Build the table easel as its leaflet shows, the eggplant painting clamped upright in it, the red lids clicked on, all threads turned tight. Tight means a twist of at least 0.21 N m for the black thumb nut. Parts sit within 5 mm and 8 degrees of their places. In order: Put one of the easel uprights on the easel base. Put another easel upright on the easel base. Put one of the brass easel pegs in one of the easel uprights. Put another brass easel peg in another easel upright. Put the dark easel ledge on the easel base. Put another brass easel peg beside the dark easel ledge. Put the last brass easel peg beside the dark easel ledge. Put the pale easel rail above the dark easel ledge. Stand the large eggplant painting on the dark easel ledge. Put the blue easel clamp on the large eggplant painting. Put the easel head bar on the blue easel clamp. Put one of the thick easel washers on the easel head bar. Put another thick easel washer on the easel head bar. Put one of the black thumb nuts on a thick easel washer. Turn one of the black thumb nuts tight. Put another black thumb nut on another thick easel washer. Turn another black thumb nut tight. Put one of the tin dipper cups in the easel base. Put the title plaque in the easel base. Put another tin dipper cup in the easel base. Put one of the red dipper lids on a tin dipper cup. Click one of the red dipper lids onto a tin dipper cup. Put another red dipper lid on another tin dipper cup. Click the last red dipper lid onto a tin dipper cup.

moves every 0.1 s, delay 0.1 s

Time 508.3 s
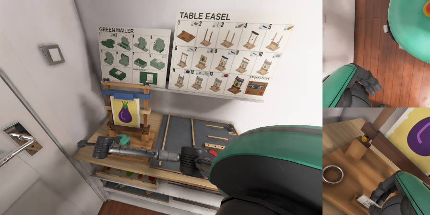C534 R451632336502600505509495599000t515539623i523553625m505552624r490543556l478542551e533595303 L432740167527571435550432446025t515473624i521433626m504434625r488432622l473430609e452609174 E464531

Rt500499500i500501500m500501500
Ri500501500
Rt500498500i500502500m500502500
Rt500498500i500502500m500502500
Rt500494500i500507500m500507500r500499501l500499501
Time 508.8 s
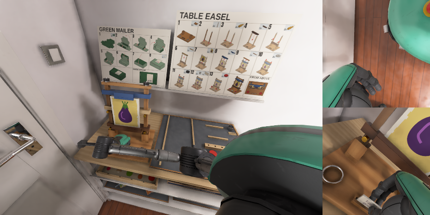C534 R451632336502600505509495599004t515536624i523556625m506555625r490543556l478542551e534595303 L432740167527571435550432446025t515473624i521433626m504434625r488432622l473430609e452609174 E464531

Ri500507500m500507500r500499502
Rm500506500r500498506l501498505
Ri501503500r500499504l501499504
Rr500499507l501499506
hold
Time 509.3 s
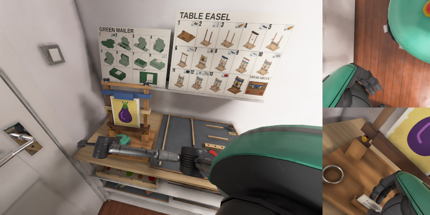C534 R451632336502600505509495599017t515531624i524563625m506563625r490541562l478540556e533595303 L432740167527571435550432446025t515473624i521433626m504434625r488432622l473430609e452609174 E464531

Rr500499503l501499503
Rr500500502
Rl500500501
Rt500496500i500504500m501504500
R500497500t500490500i500509500m501510500
R501494499t500485500i500514500m500515500
R504490499499501501500
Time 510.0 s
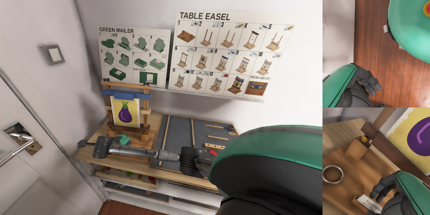C534 R451631336502600505509495599030t515525624i524569625m506569625r490541566l479539560e534595303 L432740167527571435550432446025t515473624i521433626m504434625r488432622l473430609e452609174 E464531

R509487499499501502500
R519485498498503504500
R530485497496505506500
R542488497495506508500e543502499
R552491498494507509500e554500496
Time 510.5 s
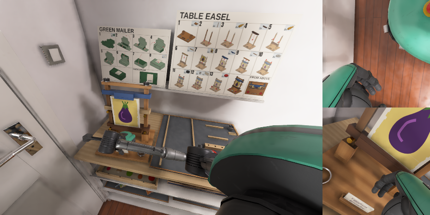C534 R461624334494600500514501599048t515515624i524578625m506578625r490541566l479539560e547596303 L432740167527571435550432446025t515473624i521433626m504434625r488432622l473430609e452609174 E464531

R558494499495508509500e560497492
R560495501496508507500e563491488
R560496504496507506500e563483487
R560497507497506505500
R560498509498506503500
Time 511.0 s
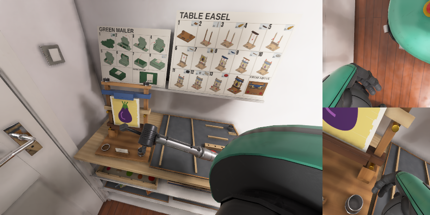C534 R492621335479598494527511596048t515515624i524578625m506578625r490541566l479539560e581589297 L432740167527571435550432446025t515473624i521433626m504434625r488432622l473430609e452609174 E464531

R560498510499506502500
R557498511500505501500e548466473
R556498512500504500500e535484458
R558499514501504499500e525495450
R560500516502505499500e519496450
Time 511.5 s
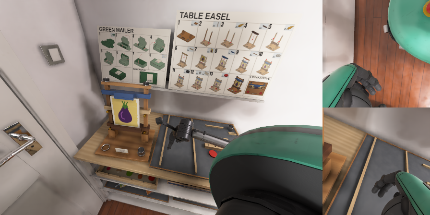C534 R524620341475597495535514593048t515515624i524578625m506578625r490541566l479539560e604576278 L432740167527571435550432446025t515473624i521433626m504434625r488432622l473430609e452609174 E464531

R559501517502505498500e512496457
R559501518502504498500e507496464
R558501519502504498500e505496470
R557502519502505497500e503497477
R556502520503505497500e502497483
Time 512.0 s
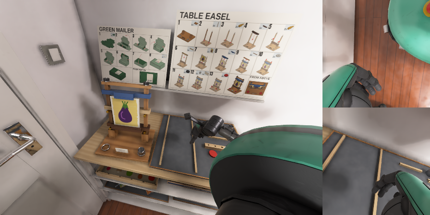C534 R555620351477597500542510590048t515515624i524578625m506578625r490541566l479539560e609574260 L432740167527571435550432446025t515473624i521433626m504434625r488432622l473430609e452609174 E464531

R556502520503504497500e502496488
R556502521502504497500e501499493
R555502523503504498500e494510497
R554503523503504498500e493512501
R554503522503505498500e498504506
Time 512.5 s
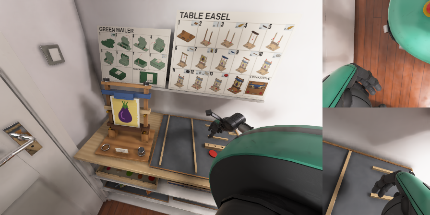C534 R586621363481598506549504587048t515515624i524578625m506578625r490541566l479539560e608575257 L432740167527571435550432446025t515473624i521433626m504434625r488432622l473430609e452609174 E464531

R554504523503505499500e501498511
R554504524503505499500e501497516
R554504525503506500500e501497520
R552506525502507501500e500497524
R548507525502506501500e499496527
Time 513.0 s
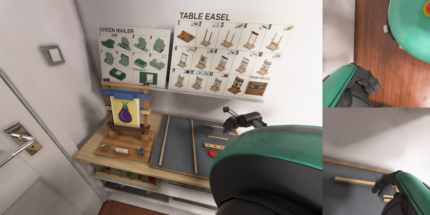C534 R615624376482598513557500582048t515515624i524578625m506578625r490541566l479539560e608574266 L432740167527571435550432446025t515473624i521433626m504434625r488432622l473430609e452609174 E464531

R542507524502506501500e498495529
R533509520501505502500e497495527
R524508516501504501500
R514506511501502500500
R506504506501501500500
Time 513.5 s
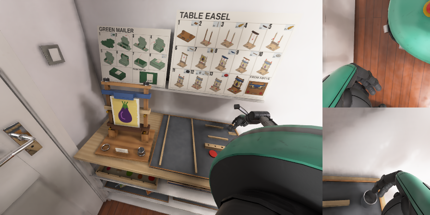C534 R634628386480597516564500577048t515515624i524578625m506578625r490541566l479539560e607571278 L432740167527571435550432446025t515473624i521433626m504434625r488432622l473430609e452609174 E464531

hold
hold
hold
hold
hold
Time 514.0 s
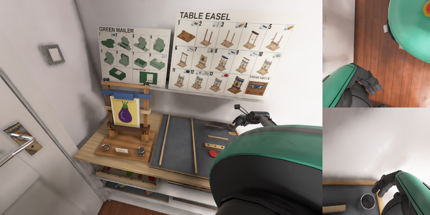C534 R635629388480597517565500576048t515515624i524578625m506578625r490541566l479539560e607572279 L432740167527571435550432446025t515473624i521433626m504434625r488432622l473430609e452609174 E464531

hold
R499500501
hold
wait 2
R499500500500500498500
R498500500500501495500
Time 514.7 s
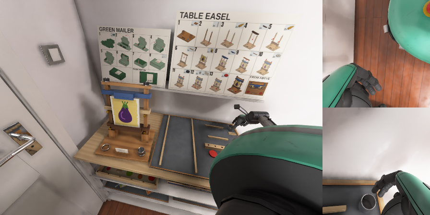C534 R635629388481597517565499576048t515515624i524578625m506578625r490541566l479539560e607572279 L432740167527571435550432446025t515473624i521433626m504434625r488432622l473430609e452609174 E464531

R497499500499501491500
R497498501498501488500
R497497503497501486500
R497496503497501486500
R498496503497501490500
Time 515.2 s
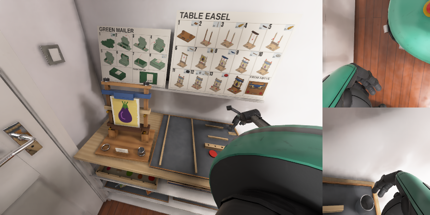C534 R634628388503599513565488575048t515515624i524578625m506578625r490541566l479539560e607571280 L432740167527571435550432446025t515473624i521433626m504434625r488432622l473430609e452609174 E464531

R499496502497500494500
R499498501498500497500
hold
R500499500
hold
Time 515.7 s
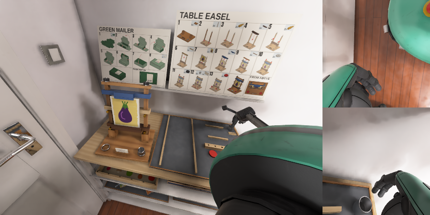C534 R634627389509599510564486575048t515515624i524578625m506578625r490541566l479539560e607570281 L432740167527571435550432446025t515473624i521433626m504434625r488432622l473430609e452609174 E464531

hold
hold
R500503502
R501507504
R501512505
R501516505e497500508
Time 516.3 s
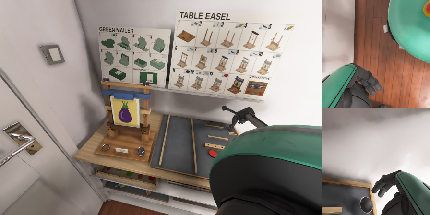C534 R634629390509599510564486575048t515515624i524578625m506578625r490541566l479539560e606570283 L432740167527571435550432446025t515473624i521433626m504434625r488432622l473430609e452609174 E464531

R501516504e497499507
R501513502
R500507501
R500504500
R500502500
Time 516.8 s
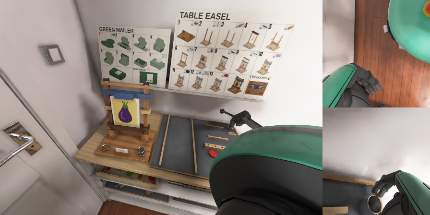C534 R635636391509599510564486575048t515515624i524578625m506578625r490541566l479539560e605570286 L432740167527571435550432446025t515473624i521433626m504434625r488432622l473430609e452609174 E464531

hold
hold
hold
Rt500505500i500495500m500496500
hold
Rt500505500i500495500m500496500
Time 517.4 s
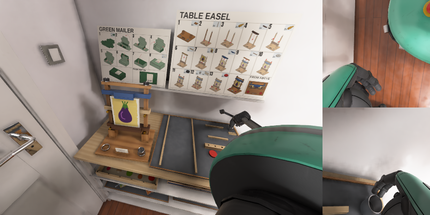C534 R635636392509599510564486575042t515518624i524574625m506576625r490541566l479539560e605570286 L432740167527571435550432446025t515473624i521433626m504434625r488432622l473430609e452609174 E464531

Rt500504500i500495500m500496500
Ri500495500m501496500
Rt500503500i500495500m501496500
Rt500503500i500495500m500496500
Rt500498500i499500500m500496500
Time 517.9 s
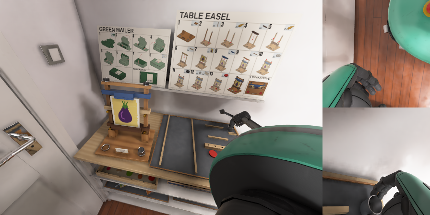C534 R635636392509599510564486575032t515522624i524568626m507570625r490541566l479539560e605570286 L432740167527571435550432446025t515473624i521433626m504434625r488432622l473430609e452609174 E464531

Rm500496501
Rt500501500i500498499m500501500
Rt501508499i500495499m500499499r500500499l500500499
Rt501512498i500493499m500497498r500500497l501500497
Rt501509499i499495499m500498499
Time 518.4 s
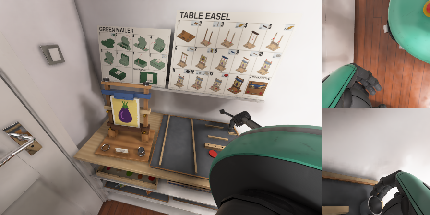C534 R635636392509599510564486575031t515522624i524567625m507568625r490541565l479539558e605570286 L432740167527571435550432446025t515473624i521433626m504434625r488432622l473430609e452609174 E464531

Rt501509499i499494499m500497499r500500497l501501497
Rr500500497l501500497
Rt501509498l500500498
Rr500500497l500500498
R500498500
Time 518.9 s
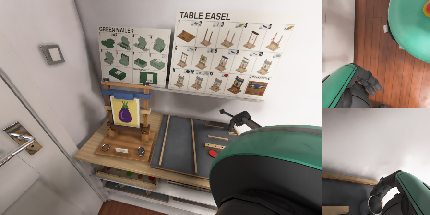C534 R635636392509599510564486575030t515523624i524567626m507568625r490540561l479539554e605570286 L432740167527571435550432446025t515473624i521433626m504434625r488432622l473430609e452609174 E464531

R500496500r500501497l500501498
R498492500501499499500
R494486501
R485482502502497498500r500501498l500501498
R474479503505495497500
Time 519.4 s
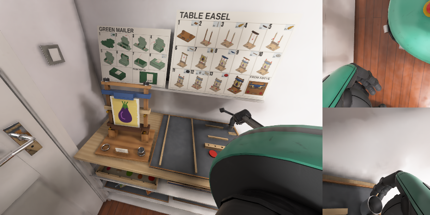C534 R631631392510599513562484577030t515523624i524567626m507568625r490541557l478541552e606570284 L432740167527571435551432446025t515473624i521433626m504434625r488432622l473430609e452609174 E464531

R463479502506493496500
R453479502507491495500t501510498i499493498m500496499r499501499l500501500
R446481498507490495500t501512498i499492498e501506487
R442484493506489496500t501513497i499491498m499495499e501505486
R442485489505490497500i499492498e501504488
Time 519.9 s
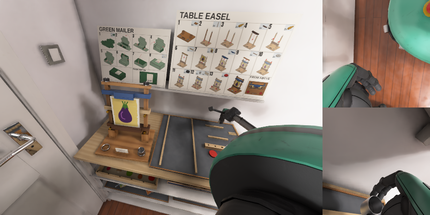C534 R606620392516595527547469583030t515523624i524567625m506567625r490543556l478542551e607573276 L432740167527571435551432446025t515473624i521433626m504434625r488432622l473430609e452609174 E464531

R442486485504491498500
R442487482502491498500
R443488480501491498500e500502495
R443488478501491498500e500501498
R443490476501492499500e499500502
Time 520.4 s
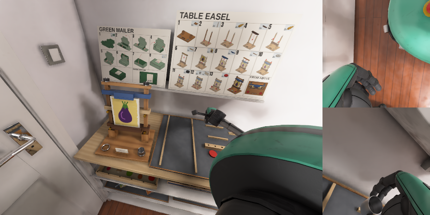C534 R575612382515593534531462587029t515523624i524567625m506567625r490543556l478542551e607575272 L432740167527571435550432446025t515473624i521433626m504434625r488432622l473430609e452609174 E464531

R444491476500492499500e499500506
R445491475499492499500e498499511
R445492475499492499500e496499516
R444492475498492500500e494499522
R444493474498492500500e492499527
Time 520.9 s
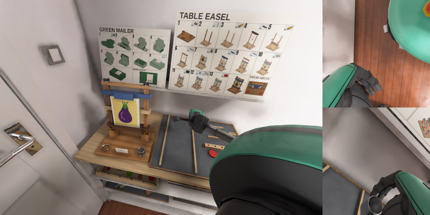C534 R544608369512593536517462591029t515523624i524567625m506567625r490543556l478542551e605575279 L432740167527571435551432446025t515473624i521433626m504434625r488432622l473430609e452609175 E464531

R445495474498492500500e488500530
R445495474498492500500
R445495475497492500500
R445497475496491500500
R444498476496491500500
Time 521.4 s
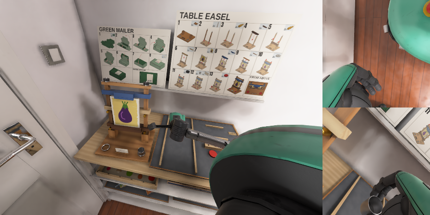C534 R514605354507594534503466594029t515523624i524567625m506567625r490543556l478542551e593581294 L432740167527571435550432446025t515473624i521433626m504434625r488432622l473430609e452609174 E464531

R443499476497491500500
R442500477497491500500
R442502479496490500500e451522510
R442503481496490500500e452517509
R443505482496489500500e453514505
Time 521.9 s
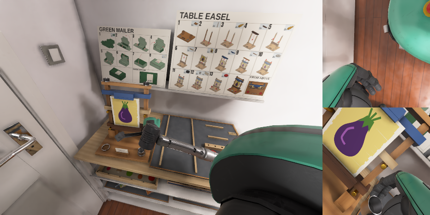C534 R483606342503596529486472595029t515523624i524567625m506567625r490543556l478542551e566595300 L432740167527571435550432446025t515473624i521433626m504434625r488432622l473430609e452609174 E464531

R442507484495489501500e454510502
R442510488495488501500e457506502
R442513493495487501500
R443518498495486501500
R444521504495486501500
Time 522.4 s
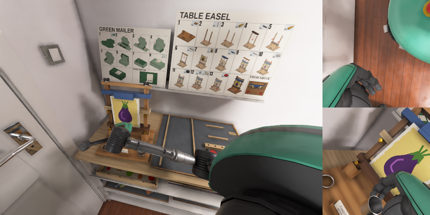C534 R451611336497598520464480591029t515523624i524567625m506567625r490543556l478542551e542598301 L432740167527571435550432446025t515473624i521433626m504434625r488432622l473430609e453609174 E464531

R449524509495486501500
R456526512496487501500i498491497m501496498
R465526513497489501500
R475523513497492502500
R485518510498495502500
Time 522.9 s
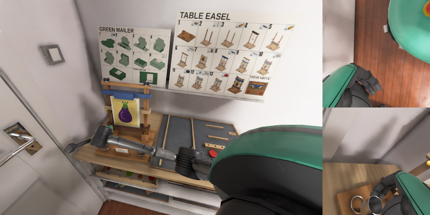C534 R428624341493599513445486583029t515523624i523566625m507567624r490543556l478542551e529595301 L432740167527571435550432446025t515473624i521433626m504434625r488432622l473430609e453609174 E464531

R494513506499497501500
R499507503
hold
hold
hold
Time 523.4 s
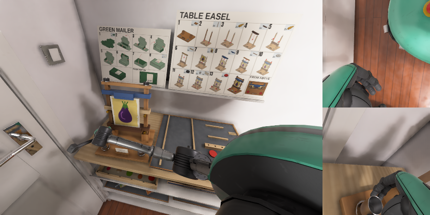C534 R426628342492599512443486581029t515523624i523566625m507567624r490543556l478542551e528595301 L432740167527571435550432446025t515473624i521433626m504434625r488432622l473430609e453609174 E464531

hold
hold
R501500500
hold
R501500501t501514497i499492498m500497499
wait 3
R500501500499500500500
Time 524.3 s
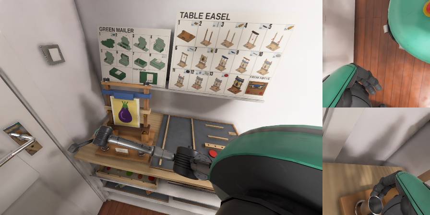C534 R426628342492599512443486581029t514523624i523566625m507567624r490543556l478542551e528595301 L432740167527571435550432446025t515473624i521433626m504434625r488432622l473430609e453609174 E464531

R499503501498500500500
R498506501496500500500
R498508501496500500500
R499508501
R500508500499500500500
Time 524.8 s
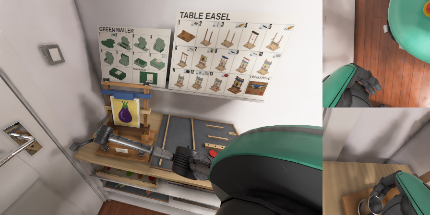C534 R426631343492599507444490582029t514523624i523566625m507567624r490543556l478542551e527595301 L432740167527571435550432446025t515473624i521433626m504434625r488432622l473430609e453609174 E464531

R500507500e501499501
R500505500
hold
Rt503514497m500497500
hold
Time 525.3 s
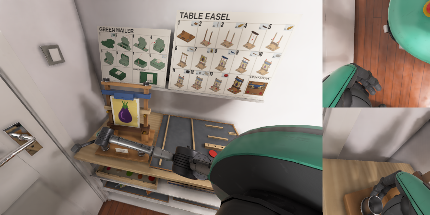C534 R426633343492600506444491582029t514523624i523566625m507567624r490543556l478542551e527595301 L432740167527571435550432446025t515473624i521433626m504434625r488432622l473430609e452609174 E464531

hold
R500501500
Rt502511498i499493498
Rt501504500i500497500m500499500
Rt500499500i500501500m500501500
Rt500499500i500501500
Rt500498500i500502500m500502500
Rt500498500i500502500m500503500
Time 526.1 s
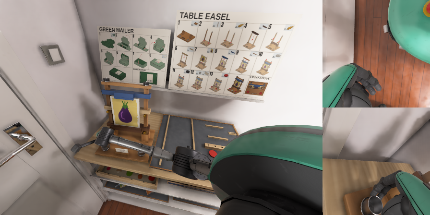C534 R426633343492600506444491582033t515521624i524568625m507569625r490543556l478542551e527595301 L432740167527571435550432446025t515473624i521433626m504434625r488432622l473430609e452609174 E464531

Rt500495500i500506500m500506500r500500501l500500501
Ri500508500m500507500r500500503l501498503
Rt500497500r500499503l501497504
Rr500498506l500499504
Rr500499504l500499502
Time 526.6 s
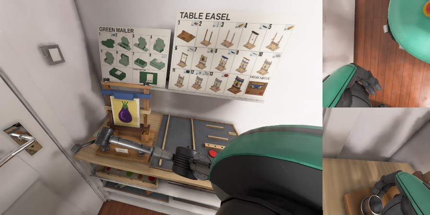C534 R426634343492600506444491582046t514516624i524577625m507576625r490542559l478540554e527595301 L432740167527571435550432446025t515473624i521433626m504434625r488432622l473430609e452609174 E464531

Rr500500504l500500502
Rr500500502
Rr500500502l501500502
Rr500500502
Rt501498500i500502500m499503500l501500502
R500498500t501497500i500504500m499505500r500499501
R500495500t500497500m500504500r500499501
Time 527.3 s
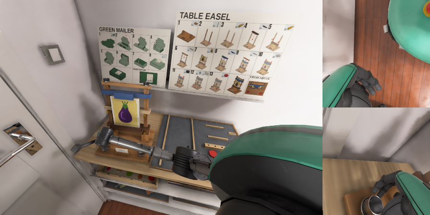C534 R426633343492600506444491582049t515515624i524578625m506578625r490541565l479539559e527595301 L432740167527571435550432446025t515473624i521433626m504434625r488432622l473430609e452609174 E464531

R500489500t500498500
R502484500
R506477499499498499500
R511470497498497498500
R520465495498495497500
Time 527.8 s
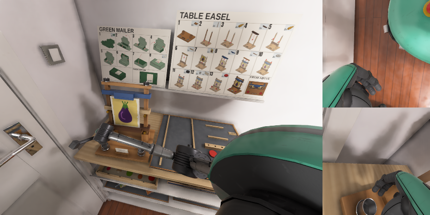C534 R427625342493600505442492581054t515513624i524581625m507581625r490540566l479540559e529594304 L432740167527571435550432446025t515473624i521433626m504434625r488432622l473430609e452609174 E464531

R529463494497493496500
R539465494496491495500e528492515
R547467493496490495500
R554473493495490495500
R558480494495491496500
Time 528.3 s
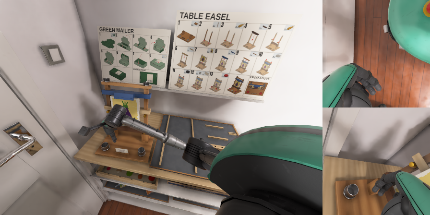C534 R447606339499600500430500572054t515512624i524581625m507581625r490540566l479540559e545590310 L432740167527571435550432446025t515473624i521433626m504434625r488432622l473430609e452609175 E464531

R560487496496491498500
R562493497496492498500
R563499498497492499500
R563503499497493499500
R561505499498493499500
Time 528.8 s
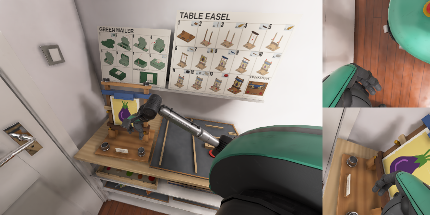C534 R480602337502600494420505560054t515512624i524581625m507581625r490540566l479540559e578584305 L432740167527571435550432446025t515473624i521433626m504434625r488432622l473430609e452609174 E464531

R557507499499493500500e554483467
R557510499499494500500e538503453
R560512500499494500500e528511445
R562514501499494500500e522509444
R562516502499494500500
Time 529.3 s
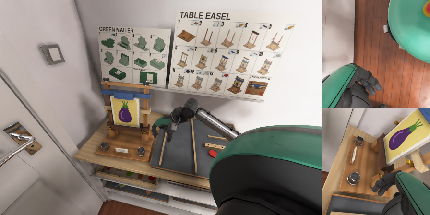C534 R512606337502600494414505550054t515512624i524581625m507581625r490540566l479540559e599583280 L432740167527571435550432446025t515473624i521433626m504434625r488432622l473430609e453609174 E464531

R562518502500495500500
R562519502501495500500
R562519502501495500500
R562520502501494500500
R561521502501494500500
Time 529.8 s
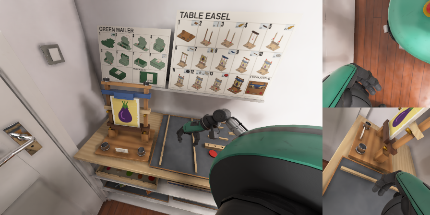C534 R545615338501600496409502541054t515512624i524581625m507581625r490540566l479540559e602584258 L432740167527571435550432446025t515473624i521433626m504434625r488432622l473430609e453609174 E464531

R560521503501495500500
R556521502501495500500
R552522502501495500500
R542520502502496500500
R531517501501497499500
